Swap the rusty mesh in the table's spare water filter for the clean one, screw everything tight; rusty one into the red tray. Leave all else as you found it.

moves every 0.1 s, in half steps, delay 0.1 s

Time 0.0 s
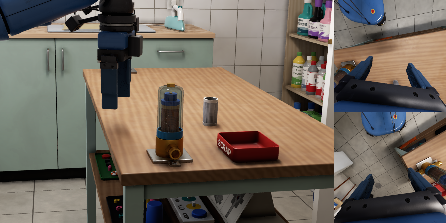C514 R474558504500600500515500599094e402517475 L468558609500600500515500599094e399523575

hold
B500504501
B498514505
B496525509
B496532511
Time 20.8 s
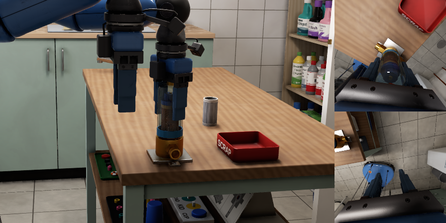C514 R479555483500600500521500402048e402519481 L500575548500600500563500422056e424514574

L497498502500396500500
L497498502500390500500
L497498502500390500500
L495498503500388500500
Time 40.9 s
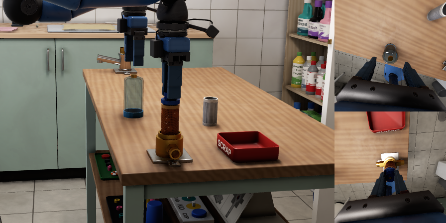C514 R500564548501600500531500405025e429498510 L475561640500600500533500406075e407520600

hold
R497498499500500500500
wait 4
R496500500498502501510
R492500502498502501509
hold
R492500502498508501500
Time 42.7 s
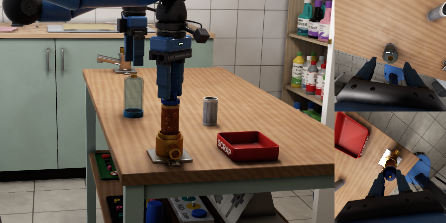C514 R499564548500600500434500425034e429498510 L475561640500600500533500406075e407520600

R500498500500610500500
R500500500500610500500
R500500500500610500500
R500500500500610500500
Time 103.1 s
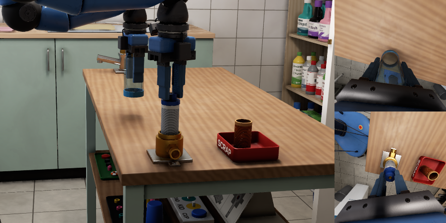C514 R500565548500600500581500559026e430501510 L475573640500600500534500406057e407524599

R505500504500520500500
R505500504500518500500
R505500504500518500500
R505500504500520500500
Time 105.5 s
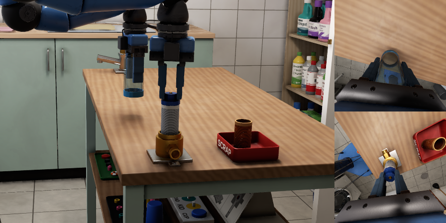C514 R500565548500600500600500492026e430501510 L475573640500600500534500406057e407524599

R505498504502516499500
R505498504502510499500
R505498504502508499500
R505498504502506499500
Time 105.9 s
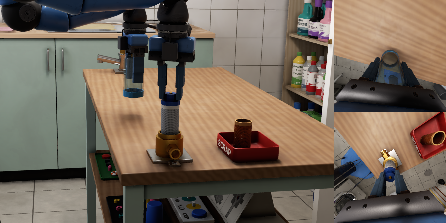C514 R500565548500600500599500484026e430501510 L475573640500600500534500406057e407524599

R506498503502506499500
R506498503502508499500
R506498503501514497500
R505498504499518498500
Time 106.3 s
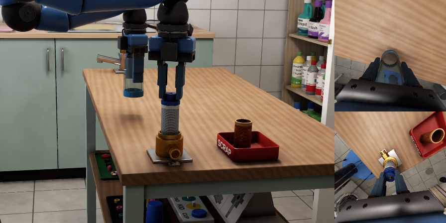C514 R500565548500600500598500479026e430501510 L475573640500600500534500406057e407524599

R505498504500520500500
R505498504502520499500
R506498503501518497500
R506498503501518497500
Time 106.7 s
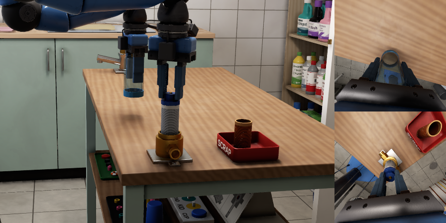C514 R500565548499600499594500466026e430501510 L475573640500600500534500406057e407524599

R506498503501520497500
R506498503501520497500
R506498503501520497500
R505498504501520497500
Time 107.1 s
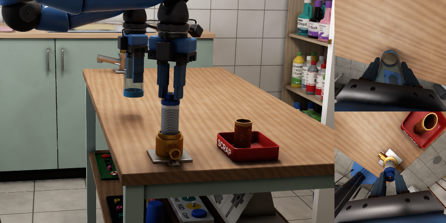C514 R500565548499600499589500454026e430501510 L475573640500600500534500406057e407524599

R505498504501520497500
R506498503501518497500
R506498503501512497500
hold
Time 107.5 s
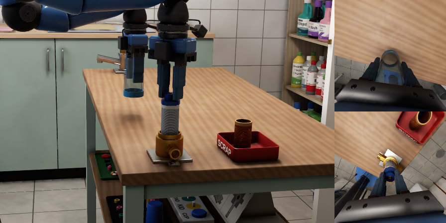C514 R500565548499600500582500443026e430501510 L475573640500600500534500406057e407524599

hold
R501500502500500500500
hold
hold
hold
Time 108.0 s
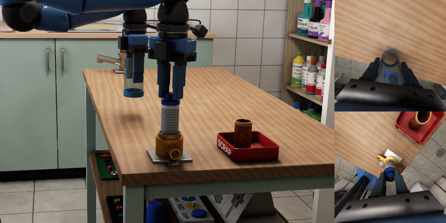C514 R500565548499600499582500442026e430501510 L475573640500600500534500406057e407524599

R500500500
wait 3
R500500500500500500510
R503500501502502499507
R505498504501504497500
hold
R503500501500496500500
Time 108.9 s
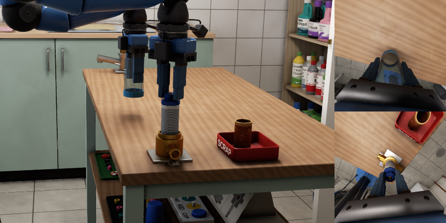C514 R500565548500600500581500441036e430501511 L475573640500600500534500406057e407524599

R500502500500476500500
R499500498500454500500
R499498498500428500500
R499498498500408500500
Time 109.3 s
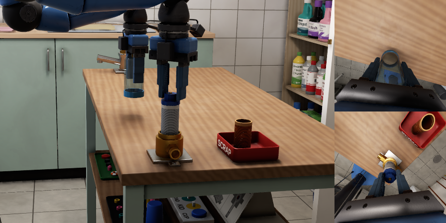C514 R501565548500600500590500457033e430501511 L475574640500600500534500406057e407524599

R498500501500402500500
R500500500500400500500
R500500500501400502500
R499500498500404500500
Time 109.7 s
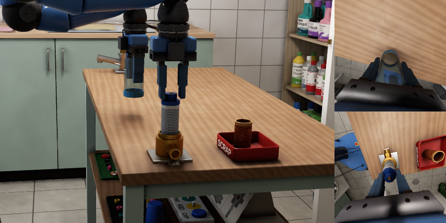C514 R501565548501600500596500528033e430501510 L475574640500600500534500406057e407524599

R499498498500418500500
R500498500500438500500
R500498500500468500500
R500500500500490500500
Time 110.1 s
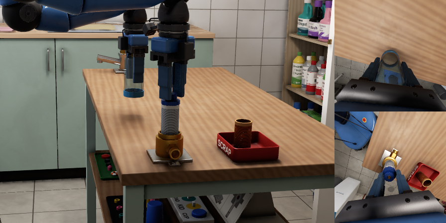C514 R501565548500600500560500580033e430501510 L475573640500600500534500406057e407524599

hold
R500500500500500500481
hold
hold
hold
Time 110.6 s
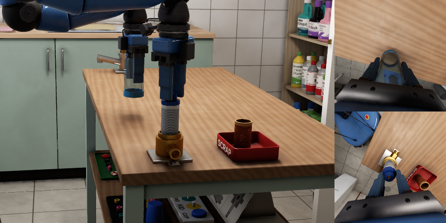C514 R501565548500600500558500581033e430501510 L475574640500600500534500406057e407524599

hold
hold
hold
hold
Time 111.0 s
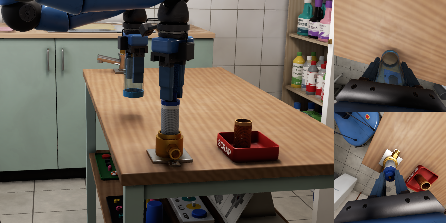C514 R500565548500600500558500581026e430501510 L475573640500600500534500406057e407524599

R502498503502508499500
R503498505502516499500
R503498505502520499500
R503498505500520500500
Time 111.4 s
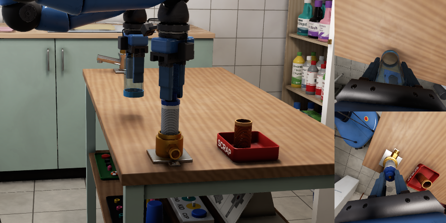C514 R500565548500600500565500576026e430501510 L475573640500600500534500406057e407524599

R501500502500494500500
hold
R501500502500496500500
hold
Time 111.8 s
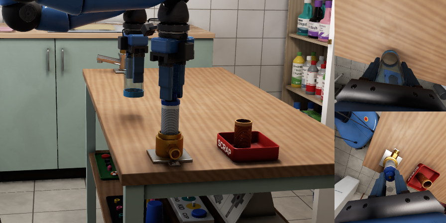C514 R500565548499600500563501578026e430501510 L475573640500600500534500406057e407524599

hold
R501500502500508500500
R501500502500516500500
R501500502500522500500
R501500502500524500500
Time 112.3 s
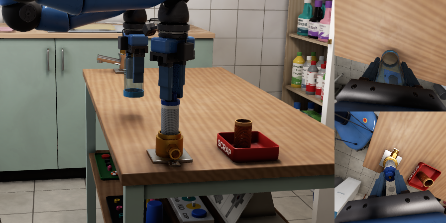C514 R500565548499600500568501574027e430501510 L475573640500600500534500406057e407524599

hold
hold
hold
R499500503500506500510
R499500503500506500507
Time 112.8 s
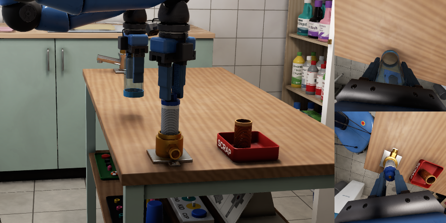C514 R500565548499600500573501569027e430501510 L475573640500600500534500406057e407524599

hold
R501500502500500500500
R501500502500486500500
R500500500500472500500
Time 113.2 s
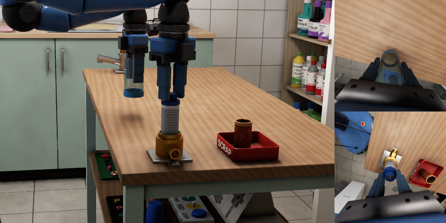C514 R500565548499600500573501568034e430501510 L475573640500600500534500406057e407524599

R497500499500466500500
R497498499500466500500
R499498498500478500500
hold
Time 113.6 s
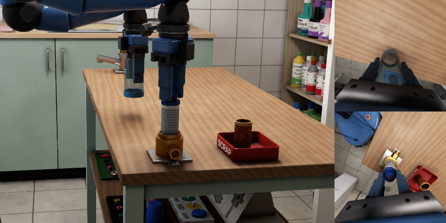C514 R500565548499600500555501584034e430501510 L475574640500600500534500406057e407524599

R500500500
R500500500500500500480
hold
hold
hold
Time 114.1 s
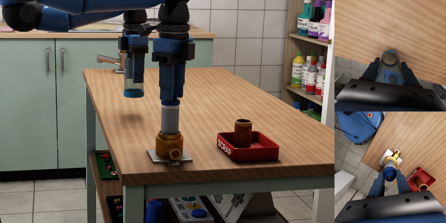C514 R500565548499600500552501585029e430501510 L475574640500600500534500406057e407524599

hold
hold
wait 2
R500498500500510500500
R500498500500518500500
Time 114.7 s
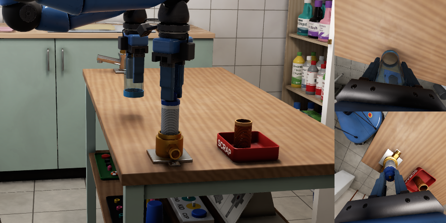C514 R500565548499600500552501585025e430501510 L475573640500600500534500406057e407524599

R501498502500522500500
R501498502500522500500
hold
hold
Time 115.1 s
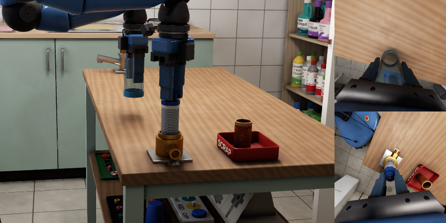C514 R500565548499600500562501579026e430501510 L475573640500600500534500406057e407524599

R499498503500506500521
hold
hold
hold
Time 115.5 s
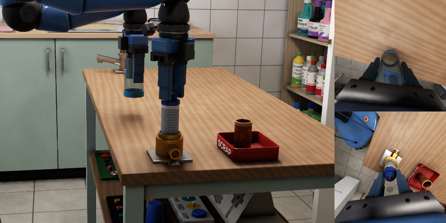C514 R500565548499600500563501577047e430501510 L475574640500600500534500406057e407524599

hold
R499500498
L501498497
R499490498 L503494485500504500500
R498478497 L507486468500508500500
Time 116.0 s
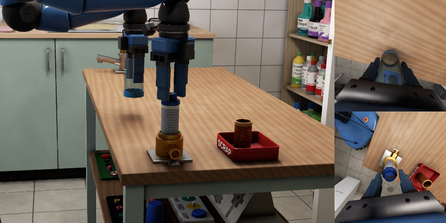C514 R500565548499600500564501577047e430501510 L475574640500600500534500406057e407524599

R495466487 L513476442500516500500
R490460471 L521470419500522500500
R482466448 L525466406500526500500
R476480429 L524462401500528500500
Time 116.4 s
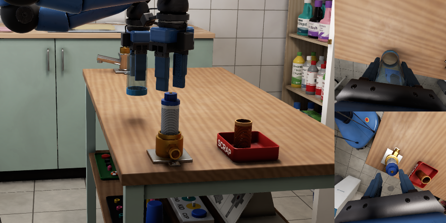C514 R499558545499600500564501577047e429503508 L479569628500600500523500403057e407525596

R471490417 L525460398498528501500
R468496412 L526462400497528499500
R469500409 L527464402498528497500
R469502409 L527464402500528496500
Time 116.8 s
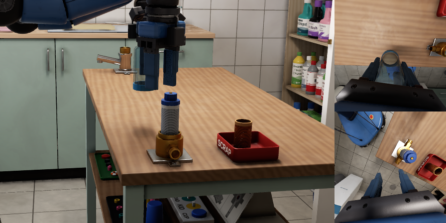C514 R494555527500600500564500577047e421512498 L485561606500600500501500400057e409524591

R468500408 L529462401500528491500
R468500408 L529460401499528489500
R468500408 L528462399499528489500
R469500409 L528466399500526491500
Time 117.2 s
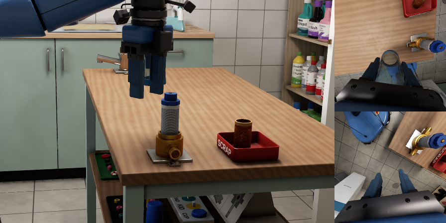C514 R486555504500600500564500577047e410519487 L492552581507600500477502403057e414523585

R470500416499500498500 L528474399498526497500
R475500424500500496500 L526484400498524501500
R482500444 L523496407500522504500
R489500465499500498500 L518508418501520511500
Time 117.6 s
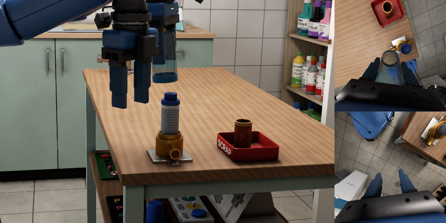C514 R481555488501600500564499577047e404522482 L497547561509600498461502408057e420520579

R496500484 L511528446502514512500
R498500497 L505550472503508510500
L501568490
L500574500
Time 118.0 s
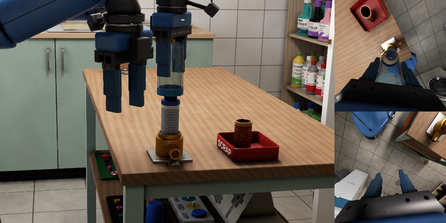C514 R479556483502600500564498577047e402523481 L500554548500600500451500413057e427517573

L498566504
L498554501500500500500
L499536498
L500518500
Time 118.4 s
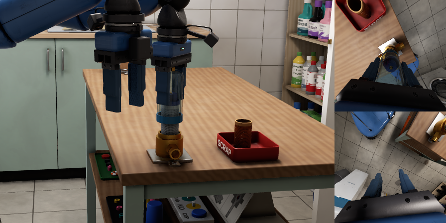C514 R479556483502600500564499577047e402523481 L500570548500600500451500413057e425518574

L500506500
L500500500
hold
hold
